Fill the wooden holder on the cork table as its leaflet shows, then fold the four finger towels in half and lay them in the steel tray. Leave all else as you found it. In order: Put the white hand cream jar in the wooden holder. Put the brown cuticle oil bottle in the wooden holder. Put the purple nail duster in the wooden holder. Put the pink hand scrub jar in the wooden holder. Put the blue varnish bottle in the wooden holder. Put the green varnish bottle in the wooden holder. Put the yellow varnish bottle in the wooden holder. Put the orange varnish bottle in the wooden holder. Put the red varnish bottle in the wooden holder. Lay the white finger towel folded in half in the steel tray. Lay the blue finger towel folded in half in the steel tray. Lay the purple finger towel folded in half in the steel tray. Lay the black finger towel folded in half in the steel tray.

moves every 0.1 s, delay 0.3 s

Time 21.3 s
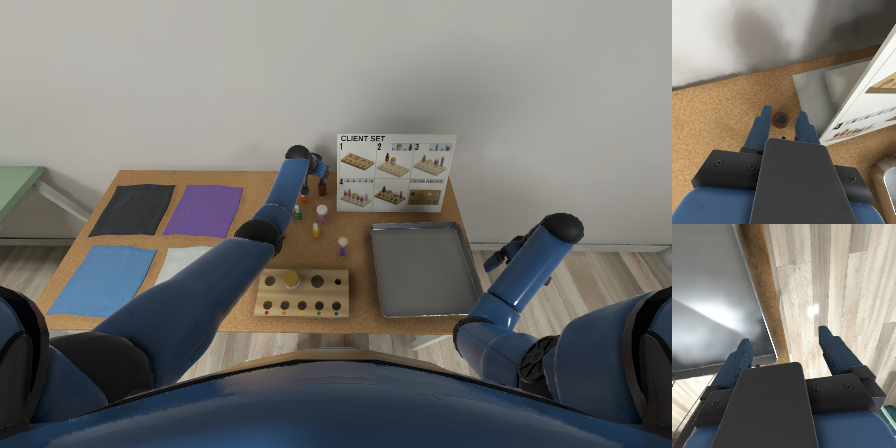C558 R629682326500600500600500501094e577648270 L486682423524582551591500458036e459621315 E500558

hold
hold
hold
L499502500
L499505499
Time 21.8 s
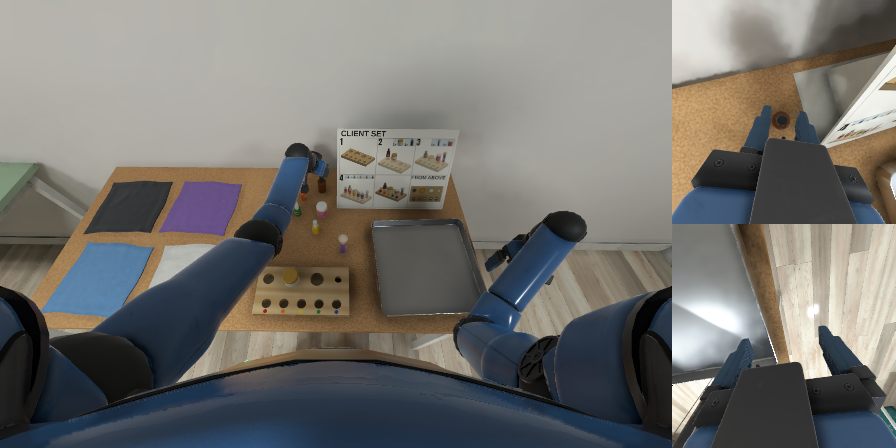C558 R628680326500600500600500501094e577647270 L486680423524582551591500458036e459620315 E500558

R500500500 L500509499501499499500
L500511499
L500512499
L500510499
L500508499
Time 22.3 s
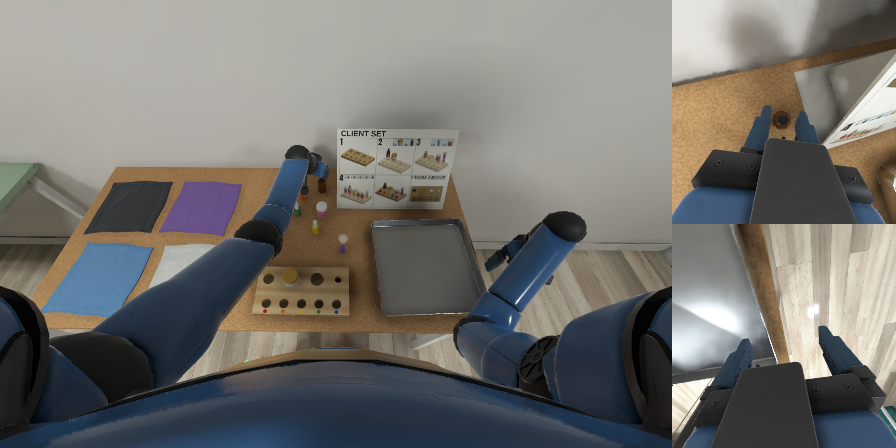C558 R628680326500600500600500501094e577647270 L486682423524582552591500459036e459620315 E500558

L500505499
L500502500
hold
hold
L500499500500500500463
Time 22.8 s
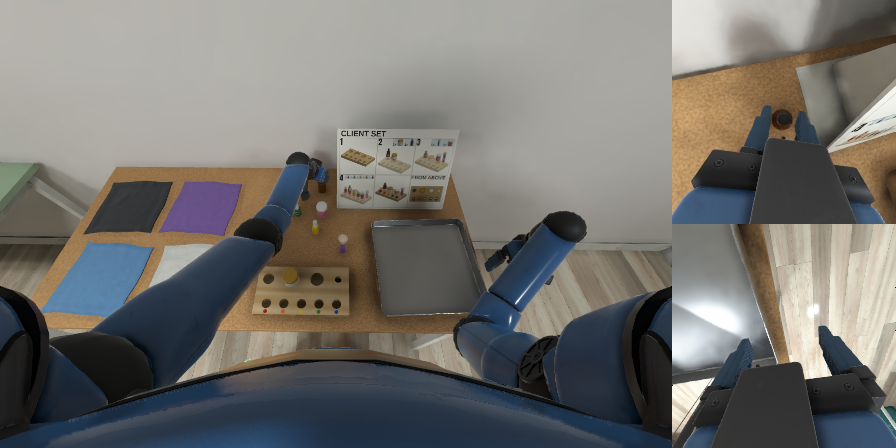C558 R628680326500600500600500501094e577647270 L486687423524582552591500459036e459619315 E500558

hold
hold
hold
hold
hold
hold
